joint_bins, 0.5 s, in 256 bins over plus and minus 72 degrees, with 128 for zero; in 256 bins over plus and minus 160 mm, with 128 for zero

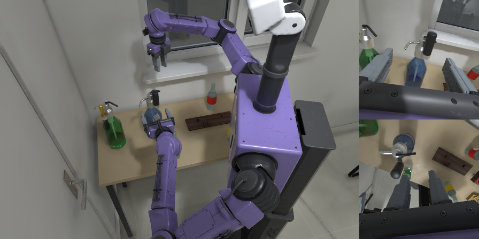R joints 113 68 90 104 -21 -141 -57, 456 -334 428, -2 -1 -100, -49 -87 1, 36. L joints 54 34 102 123 -2 31 47, 441 -127 325, 47 -87 -14, -88 -47 0, 94. Torso joints 834. Base. Camera 197 598 1075, 13 -68 -72, -99 -17 -2

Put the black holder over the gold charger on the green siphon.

129 129 128 130 129 128 129 97 128 128 128 129 127 129 128 255 128 232 132 135
